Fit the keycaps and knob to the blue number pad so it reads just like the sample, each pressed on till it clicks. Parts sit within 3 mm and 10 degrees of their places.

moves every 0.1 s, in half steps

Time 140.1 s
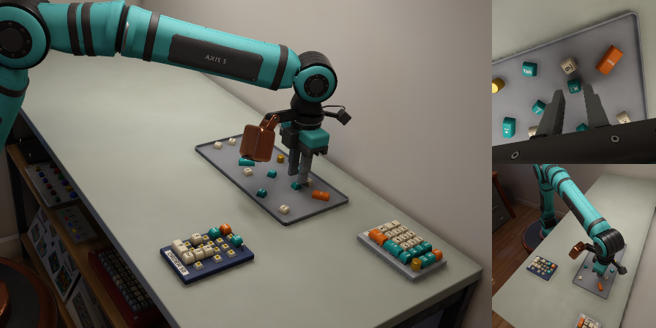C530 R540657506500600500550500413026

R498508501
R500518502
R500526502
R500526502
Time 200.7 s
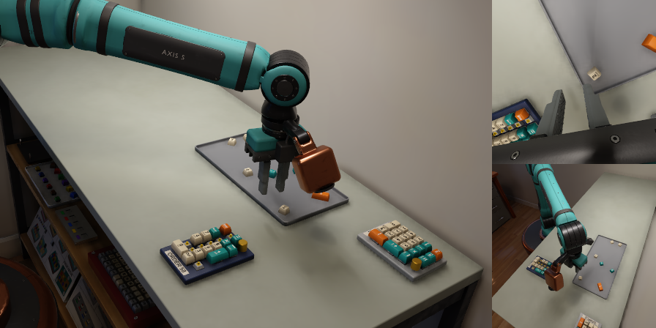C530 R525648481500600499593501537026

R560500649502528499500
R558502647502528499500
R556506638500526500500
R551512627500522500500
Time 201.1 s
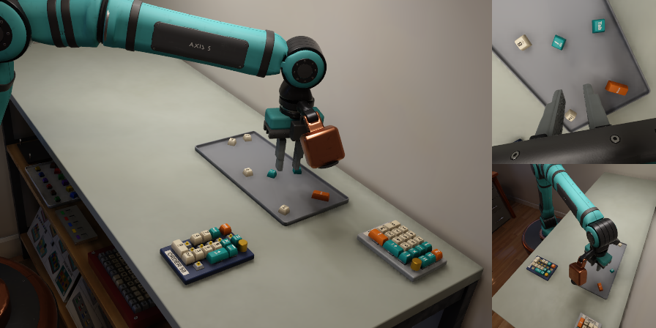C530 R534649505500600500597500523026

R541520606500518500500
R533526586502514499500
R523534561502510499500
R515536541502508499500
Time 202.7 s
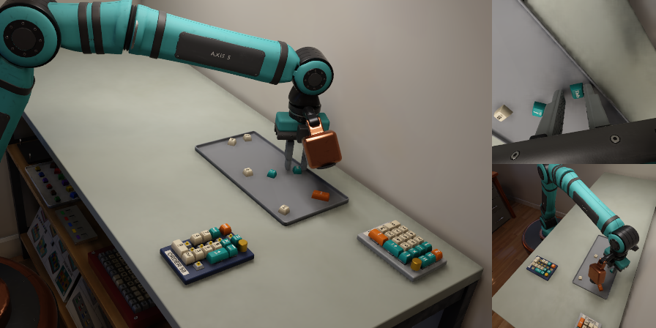C530 R540660522500600500599500512026

R467496499
R474498498
hold
R498504500
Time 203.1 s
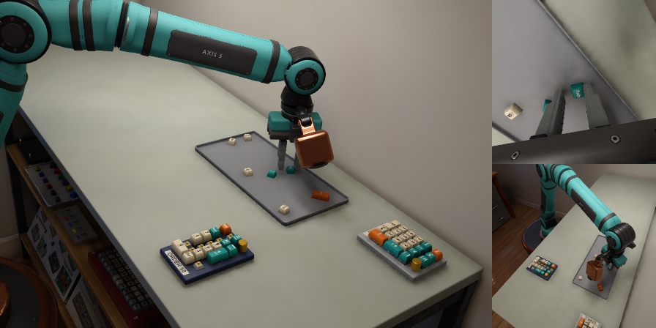C530 R536660522500600500599500512026

R508510502
R510510502
hold
R500500502
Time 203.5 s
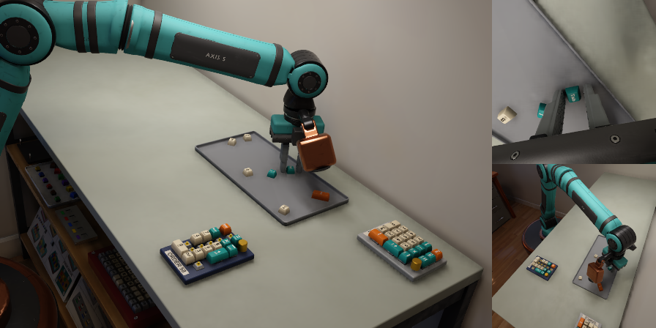C530 R538662522500600500599500512026

R496498501500500500474
hold
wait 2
R498494500
R498482500
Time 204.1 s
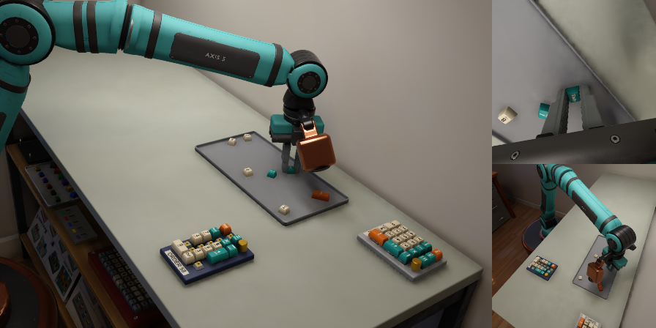C530 R538662522500600500599500512017

R497466497
R490448483500496500500
R478436462500492500500
R464436432500486500500
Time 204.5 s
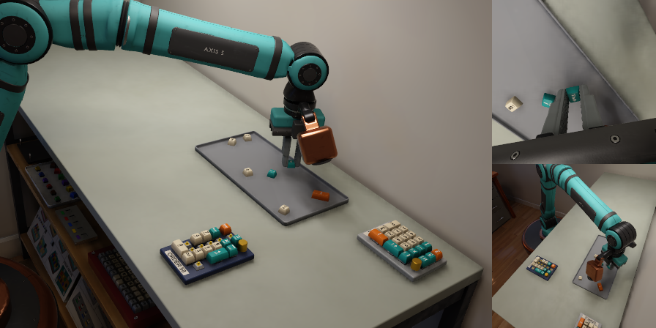C530 R537656520500600500599500514017

R450444404500482500500
R438460379500476500500
R428472360500472500500
R422484350498470500500
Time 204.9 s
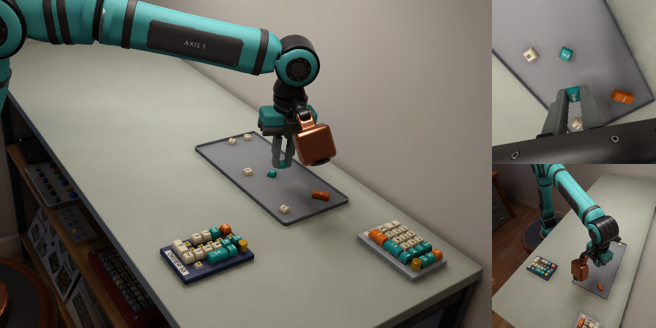C530 R529649503500600501597500525017

R421490346498468500500
R421494346498468500500
R421498346498468500500
R425502355498470500500
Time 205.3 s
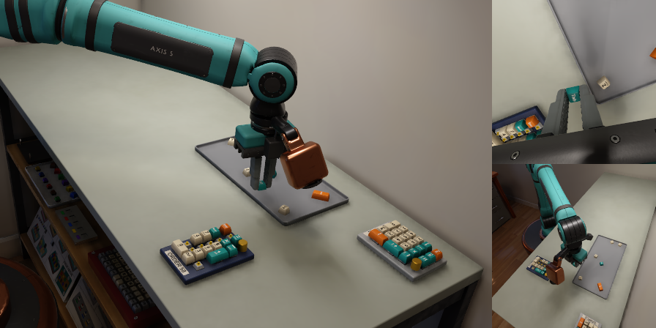C530 R517648479500600500591500541017

R430504369498474500500
R441508390500478500500
R453510413500482500500
R467512437500488500500
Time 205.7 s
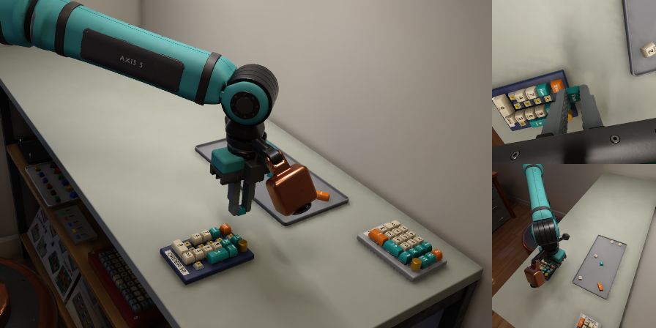C530 R508650460500600501585500553017

R477512458498492500500
R487510476
hold
hold
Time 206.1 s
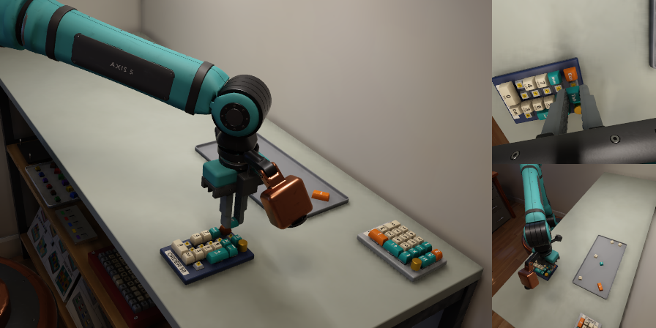C530 R505652454500600500583500556017

hold
hold
R498506501
R498516500
R498524500
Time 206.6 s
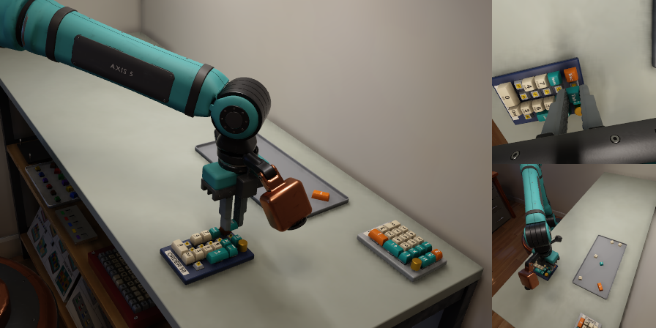C530 R505653454500600500583500556017

R498524500
R498518501
R496512501
hold
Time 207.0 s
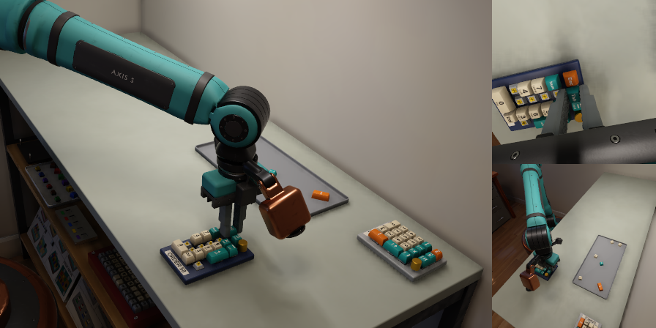C530 R505657454500600500583500556017

hold
hold
hold
R498496501500498500510
R498496501500498500505
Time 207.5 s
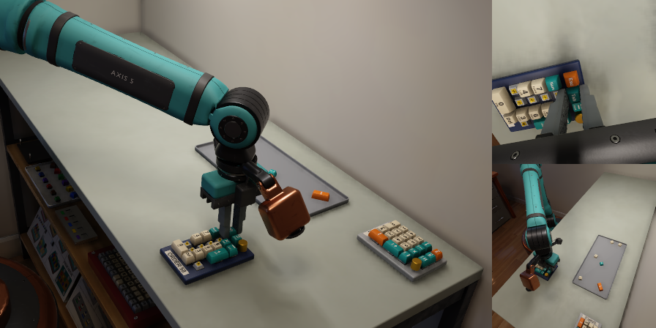C530 R505657454500600500583500556026

hold
hold
R498492500
R498482500
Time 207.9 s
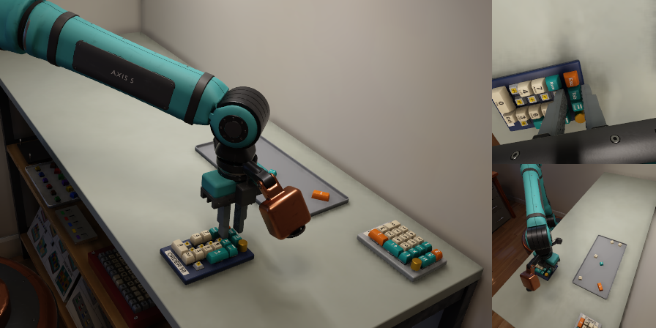C530 R505657454500600500582500557022

R498476500
R498480501
hold
hold
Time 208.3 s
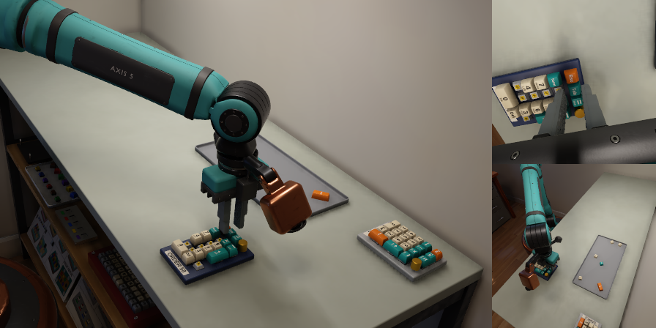C530 R505654454500600500582500557022

R498496501500502500478
hold
hold
hold
R498500500
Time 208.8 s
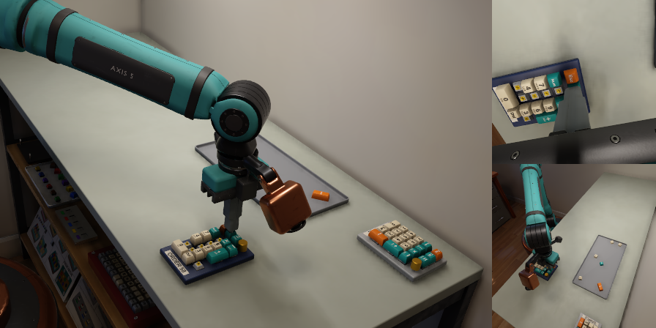C530 R505654454500600500583500556000

R498510500
R498522500
R498530501
R498532501
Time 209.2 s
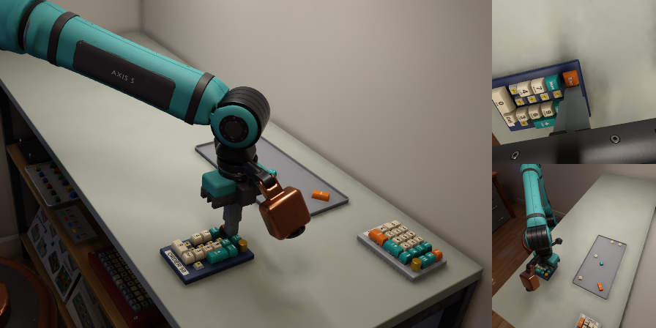C530 R505657454500600500583500556000

R498524501
hold
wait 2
R498496501
R497470503
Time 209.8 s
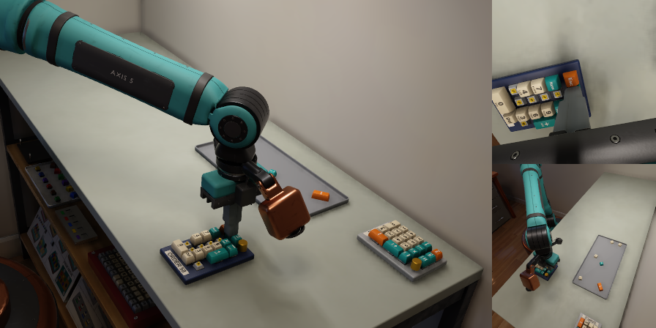C530 R505657454500600500583500556000

R499456522
R502448546
R506458579
R512468608500502500526
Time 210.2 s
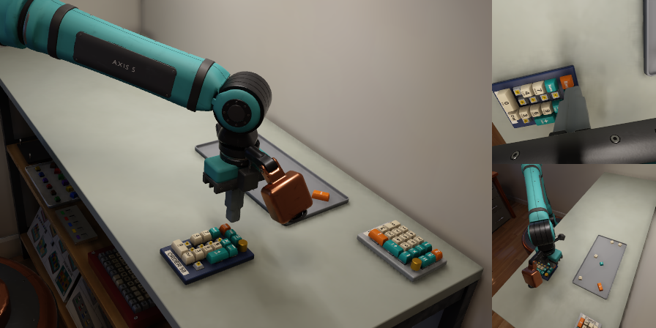C530 R506651459500600500583500556000

R517478638500504500500
R521484657
R522490669500506498500
R522496671
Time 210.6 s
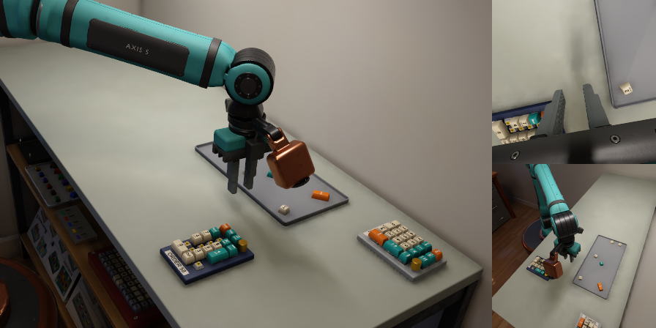C530 R509649482500600499584500554026

R519502665502506500500
R518510650502504500500
R516518625502504500500
R511526601
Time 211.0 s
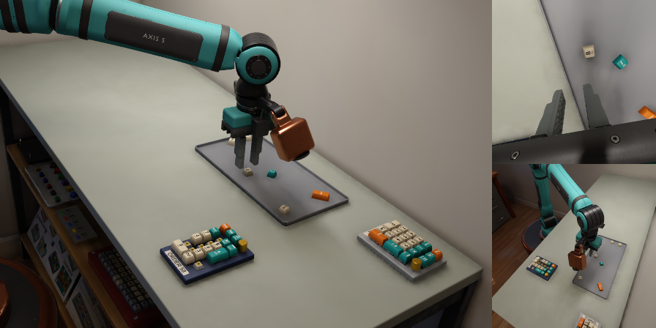C530 R512650506500600499585500552026

R508536572
R505540550
R501532529
hold
